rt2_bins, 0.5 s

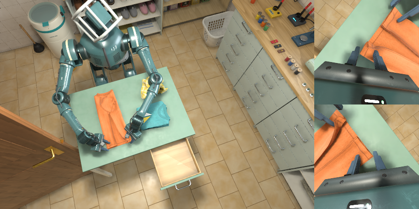R 652 -139 821, 18 43 -88, 93 -37 1, 38. L 642 14 822, 23 -41 -88, -87 -49 0, 41. Base. Camera 1015 108 2184, -39 10 -92, 26 97 0

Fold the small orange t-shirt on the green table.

0 128 128 124 128 128 128 166 128 128 124 128 128 128 167 128 128 128
